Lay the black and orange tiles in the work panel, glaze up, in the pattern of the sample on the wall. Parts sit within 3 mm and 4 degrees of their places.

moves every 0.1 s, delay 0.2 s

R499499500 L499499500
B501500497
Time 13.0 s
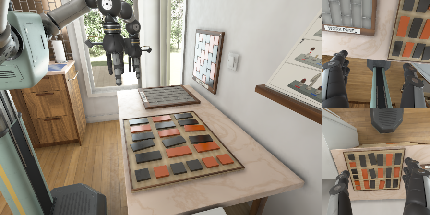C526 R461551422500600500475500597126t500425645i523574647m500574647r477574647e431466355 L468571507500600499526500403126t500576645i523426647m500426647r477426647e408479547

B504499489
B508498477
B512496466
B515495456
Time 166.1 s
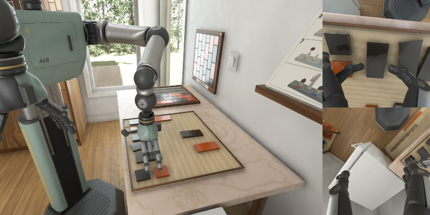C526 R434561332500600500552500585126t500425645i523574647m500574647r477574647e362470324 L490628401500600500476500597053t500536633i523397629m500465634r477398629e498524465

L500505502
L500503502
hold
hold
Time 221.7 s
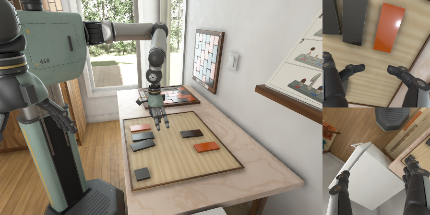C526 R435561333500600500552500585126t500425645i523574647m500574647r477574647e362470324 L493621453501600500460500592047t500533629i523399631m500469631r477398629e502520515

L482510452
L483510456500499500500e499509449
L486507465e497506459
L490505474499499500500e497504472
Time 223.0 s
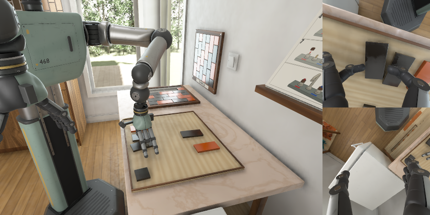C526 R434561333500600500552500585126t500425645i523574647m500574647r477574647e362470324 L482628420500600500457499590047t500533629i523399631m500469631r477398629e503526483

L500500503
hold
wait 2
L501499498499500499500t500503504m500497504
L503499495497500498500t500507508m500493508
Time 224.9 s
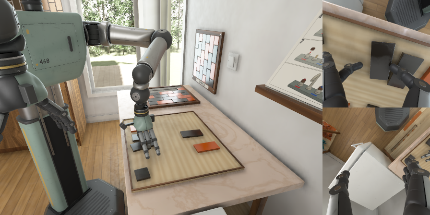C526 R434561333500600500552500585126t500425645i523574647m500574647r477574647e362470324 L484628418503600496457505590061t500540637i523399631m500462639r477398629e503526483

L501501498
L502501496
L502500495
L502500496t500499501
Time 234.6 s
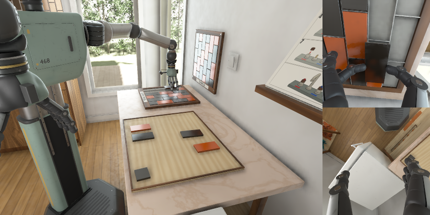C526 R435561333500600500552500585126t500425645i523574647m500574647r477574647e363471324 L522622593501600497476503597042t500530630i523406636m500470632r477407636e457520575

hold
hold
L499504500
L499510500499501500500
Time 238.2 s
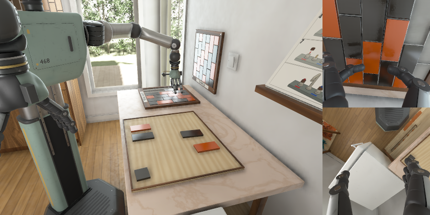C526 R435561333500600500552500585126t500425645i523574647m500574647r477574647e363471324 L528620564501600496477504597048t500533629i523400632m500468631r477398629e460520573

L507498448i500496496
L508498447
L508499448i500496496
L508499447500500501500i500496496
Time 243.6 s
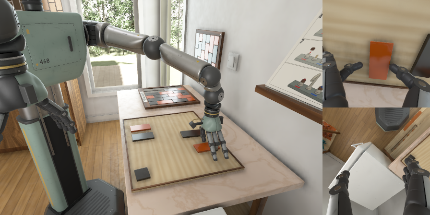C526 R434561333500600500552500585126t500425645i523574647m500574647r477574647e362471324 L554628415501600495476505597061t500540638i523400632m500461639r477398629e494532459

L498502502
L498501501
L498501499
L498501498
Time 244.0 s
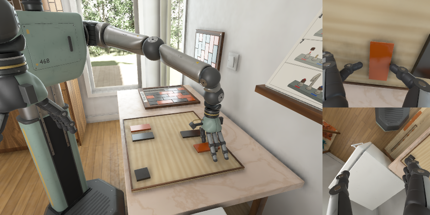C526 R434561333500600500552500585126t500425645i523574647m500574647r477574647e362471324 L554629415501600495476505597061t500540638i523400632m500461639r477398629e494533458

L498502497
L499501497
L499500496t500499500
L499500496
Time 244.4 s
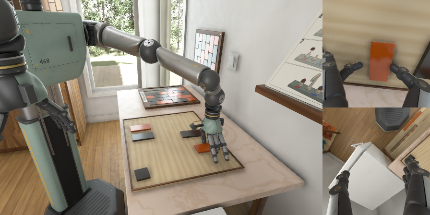C526 R434561333500600500552500585126t500425645i523574647m500574647r477574647e362471324 L555629413501600495476505597062t500541637i523400632m500461639r477398629e490535452

L499500496t500498500
L499501497
L499501497
L499500497
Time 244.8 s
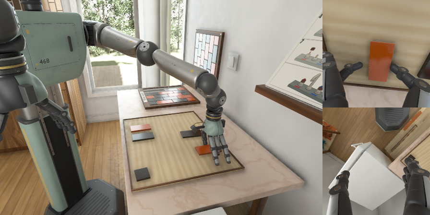C526 R434561333500600500552500585126t500425645i523574647m500574647r477574647e362471324 L555629410501600496476504597061t500541637i523400632m500461639r477398629e488537449

Lt500498500
hold
hold
Lt500498500
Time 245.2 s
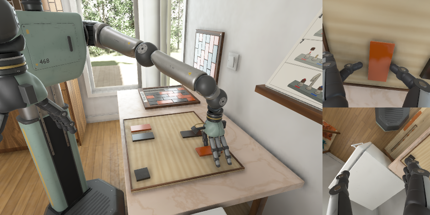C526 R434561333500600500552500585126t500425645i523574647m500574647r477574647e362471324 L555629409501600496476504597061t500540637i523400632m500461639r477398629e487537448

hold
L498498503t500497496i500497497m500504496
L498497503t500497499i500497498m500505499e503496503
L498496506500500500500t500493499i500499500m500511498r500504504e506493505
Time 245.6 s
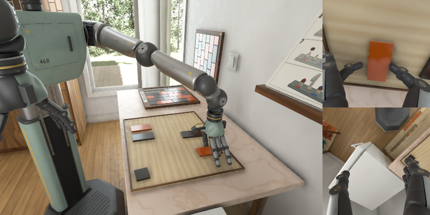C526 R434561333500600500552500585126t500425645i523574647m500574647r477574647e362471324 L555629409501600496476504597058t500538637i523401632m500462638r477398629e487537448

L496495512502500500500t500489498i500503502m500517496r500506505
L495495515503500501500t500501498i500498498m500499497r500499499
L496495512t500502500i500498498m500498499r500498498
L495497509501500500500t500504499i500493494m500496497r500496496
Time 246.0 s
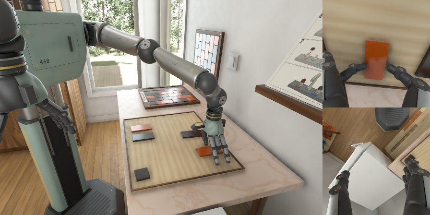C526 R434561333500600500552500585126t500425645i523574647m500574647r477574647e362471324 L555628412501600498476502597037t500530634i523403634m500475634r477402633e490533451

Lt500501496i500496496m500497497r500498498
L497499503t500502499i500496496m500495500
Li500498498
Lt500502501
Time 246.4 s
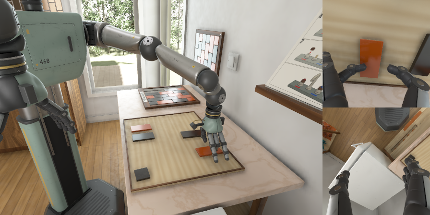C526 R434561333500600500552500585126t500425645i523574647m500574647r477574647e362471324 L555627414501600499476501597047t500534631i523399630m500469632r477398629e491532453

L497500501500501500500
L498501498501501500500
L497502496501502500500
L496503495e488516486
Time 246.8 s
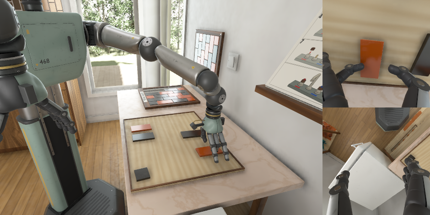C526 R434561333500600500552500585126t500425645i523574647m500574647r477574647e362471324 L555628413500600500477500597052t500536632i523397629m500466634r477398629e489533451

L497503497
L496505498500501500500
L496504501e501500501
L496503502e500502500
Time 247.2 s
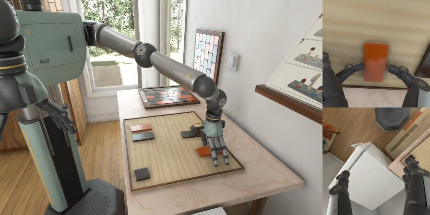C526 R434561332500600500552500585126t500425645i523574647m500574647r477574647e362471324 L554630411500600500479500598052t500536632i523397629m500466634r477398629e486538447

hold
L497500502
hold
hold
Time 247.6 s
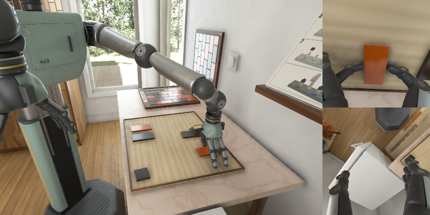C526 R434561333500600500552500585126t500425645i523574647m500574647r477574647e362471324 L554631410500600500479500598053t500536632i523397629m500465634r477398629e486538447

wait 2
Lt500499498m500502498
Lt500495497m500505497
Lt500491497m500508497
Lt500494499m500506499
Lt500500501i500502502m500503500r500501501
Lt500501501i500505504m500504499r500503503
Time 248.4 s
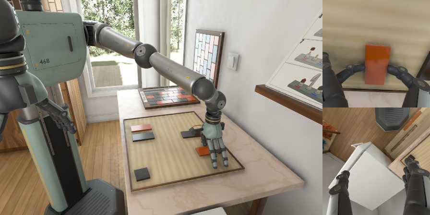C526 R434561333500600500552500585126t500425645i523574647m500574647r477574647e362471324 L554631410500600500479500598045t500531630i523397629m500469632r477398629e486538447

Li500506505r500504503
Lt500498499m500504498r500505504
Li500505504r500506504
Lt500496497m500505497
L498498503r500503502
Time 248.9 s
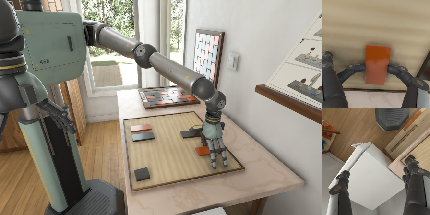C526 R434561333500600500552500585126t500425645i523574647m500574647r477574647e362471324 L554631410500600501479500598045t500533631i523402633m500470631r477402633e486538447

L499493503m500504498
L500486503t500495498m500505499r500501501
L499478503i500502501m500506499r500501501
L497473505t500494498i500503502m500508498r500502502
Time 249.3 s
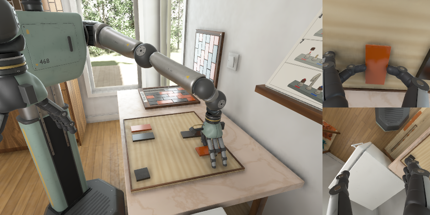C526 R434561333500600500552500585126t500425645i523574647m500574647r477574647e362471324 L554630411500600501479499598043t500532629i523406636m500471630r477406635e487536447

L495475512e515475517
L492481520t500493498i500503502m500510496r500504503e526470535
L489487528500500500500i500504502m500511496r500505503e530472554
L487493536t500492498i500505503m500512496r500505503
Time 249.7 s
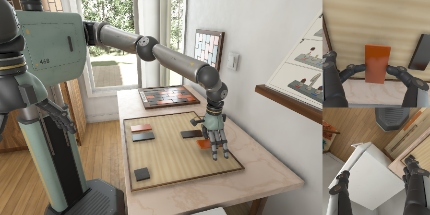C526 R434561332500600500552500585126t500425645i523574647m500574647r477574647e362470324 L554620413500600500479500598042t500531629i523408637m500471631r477407637e494526456

L484498543i500504503m500513495r500505503
L482498546t500491497i500504502m500514495r500504503
L481499550500500500500i500504502m500515494r500504503
L481499552t500490496i500504502r500504502
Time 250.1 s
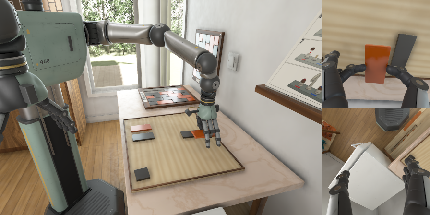C526 R435561333500600500552500585126t500425645i523574647m500574647r477574647e362470324 L549618429501600500479500598042t500531630i523413640m500471631r477413640e503519484

L481499554i500503502m500516494e499495557
L482499553t500489495i500504502m500517493r500502501e495496552
L482499553499500501500i500504502r500504502e491497552
L482499552
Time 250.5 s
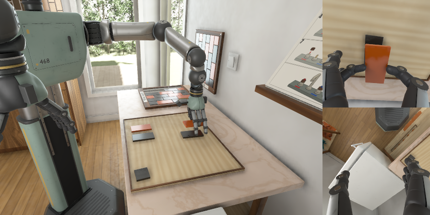C526 R434561333500600500552500585126t500425645i523574647m500574647r477574647e362471324 L541618451501600500479500598042t500531630i523417643m500471631r477417643e503516511

L482499552500500500500
L482499553i500502501r500503501
L483498552
L482499553
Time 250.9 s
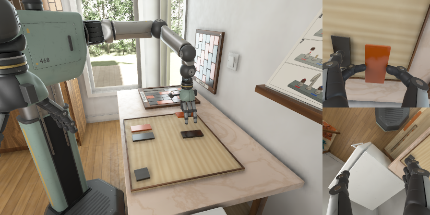C526 R435561333500600500552500585126t500425645i523574647m500574647r477574647e362470324 L533618474501600499478501598042t500531629i523420644m500471631r477421644e496516534

L482499552500499500500
L482499551
L482499552
L482499553
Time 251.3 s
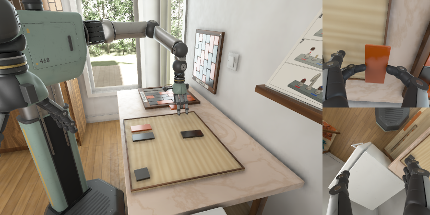C526 R435561333500600500552500585126t500425645i523574647m500574647r477574647e362470324 L526618496501600499478501597042t500531629i523421645m500471631r477423645e483518554

L482499553
L482498552500500500500
L482498552e458511526
L481499552e459510524
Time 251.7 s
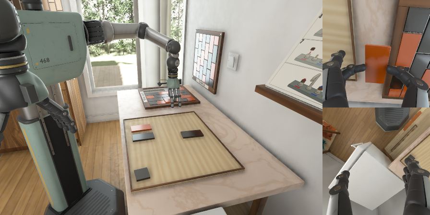C526 R435561333500600500552500585126t500425645i523574647m500574647r477574647e363470324 L518618519501600499478502597042t500531629i523421645m500471631r477423645e466521569

L481500551499499500500e462501520
L481500552e466492516
L482499551e468487513
L482499552e470488511
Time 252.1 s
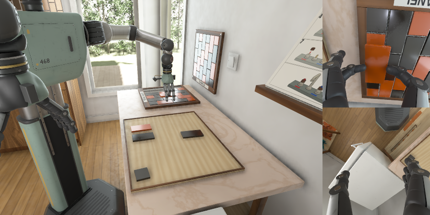C526 R435561333500600500552500585126t500425645i523574647m500574647r477574647e363470324 L510618542501600497477503597042t500531629i523422645m500471631r477423645e449523578

L481500552e471490509
Re501500501 L482501551e477487506
L482503550e482487503
L483504547e484491503
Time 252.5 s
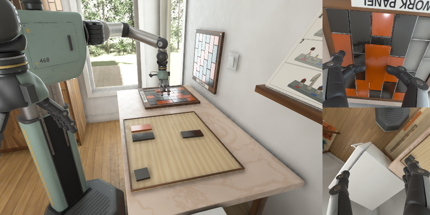C526 R435561333500600500552500585126t500425645i523574647m500574647r477574647e363470324 L503618564501600497477503597042t500531629i523422645m500471631r477423645e436517582

L486505538e488498502
L490505528500499500500e494500501
L493504517e499499500
L496502508e500499500
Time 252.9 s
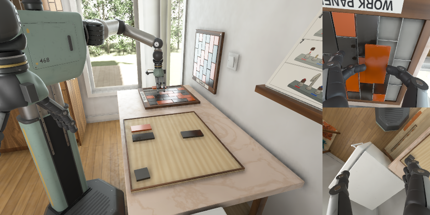C526 R435561333500600500552500585126t500425645i523574647m500574647r477574647e363471325 L497621583501600497477503597042t500531629i523422645m500471631r477423645e431515583

L498501502
hold
hold
hold
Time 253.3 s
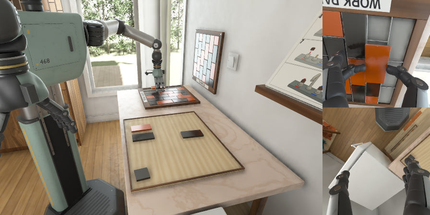C526 R435561333500600500552500585126t500425645i523574647m500574647r477574647e363471325 L496622587501600497476503597042t500531629i523422645m500471631r477423645e431515583

hold
L500498498
L500498497
L500499497
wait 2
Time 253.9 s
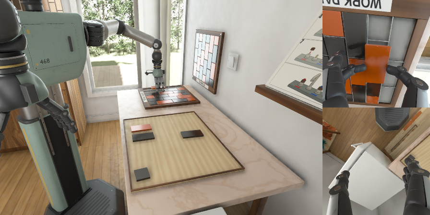C526 R435561333500600500552500585126t500425645i523574647m500574647r477574647e363471325 L496622586501600498476503597042t500531629i523422645m500471631r477423645e431515583

Li500498499r500498499
Li500490495r500490495
hold
Li500491495r500491495
Li500491494r500491494
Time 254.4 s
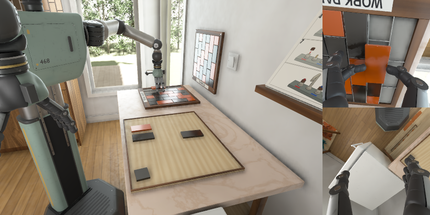C526 R435561333500600500552500585126t500425645i523574647m500574647r477574647e363471325 L496622586501600498476503597042t500531629i523415642m500471631r477416642e431515583

Li500491494r500491494
Li500491494r500491494
Li500492493r500491494
Lr500492494
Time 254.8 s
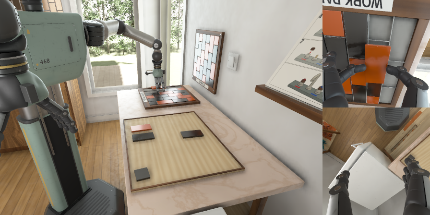C526 R435561333500600500552500585126t500425645i523574647m500574647r477574647e363471325 L496622586501600498476503597042t500531629i523404635m500471631r477406635e431515583

hold
hold
L498505500500501499500
L497511500500501498500
